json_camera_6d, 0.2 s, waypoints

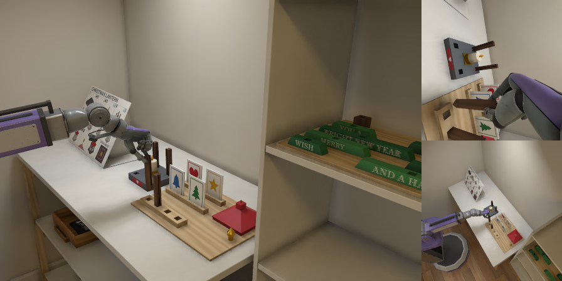R -222 64 1344, 49 87 6, 43 -30 85, 0, tips 14 35 122, 16 61 122, 7 33 71, -8 28 65, -17 31 57. Base. Camera 1494, 1 -94 -35
{"arm": {"position": [-0.222, 0.064, 1.344], "rotation": [-0.756, 0.394, 0.522, 0.429, -0.304, 0.851], "gripper": 0.000, "thumb": [0.014, 0.035, 0.122], "index": [0.016, 0.061, 0.122], "middle": [0.007, 0.033, 0.071], "ring": [-0.008, 0.028, 0.065], "little": [-0.017, 0.031, 0.057]}, "base": [0.000, 0.000, 0.000]}

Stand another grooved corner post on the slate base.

{"arm": {"position": [-0.224, 0.060, 1.357], "rotation": [-0.808, 0.435, 0.398, 0.270, -0.327, 0.906], "gripper": 0.000, "thumb": [0.020, 0.069, 0.102], "index": [0.023, 0.026, 0.106], "middle": [0.007, 0.033, 0.071], "ring": [-0.008, 0.029, 0.064], "little": [-0.016, 0.031, 0.058]}, "base": [0.000, 0.000, 0.000]}
